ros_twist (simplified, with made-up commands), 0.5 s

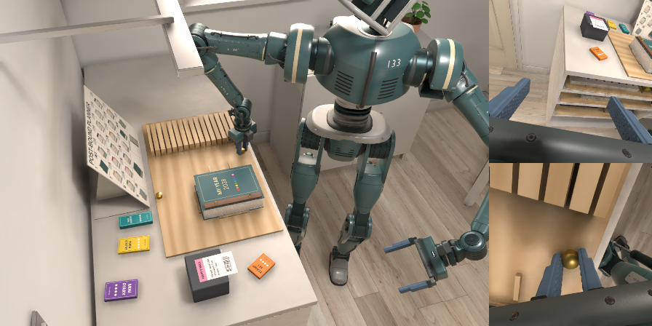R 40 -389 22, 0 0 -100, -82 58 0, 22. L 547 146 149, 24 -85 -46, -95 -30 7, 110. Base. Camera 1231 -171 1199, -69 -12 -72, -19 98 2

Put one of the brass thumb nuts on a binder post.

right_twist: {linear: {x: 0.143, y: 0.047, z: 0.112}, angular: {x: 0.00, y: 0.00, z: 0.32}}
right_gripper: {position: 0.000}
left_twist: {linear: {x: 0.000, y: 0.000, z: 0.000}, angular: {x: 0.00, y: 0.00, z: 0.00}}
left_gripper: {position: 0.110}
cmd_vel: {linear: {x: 0.000, y: 0.000}, angular: {z: 0.000}}
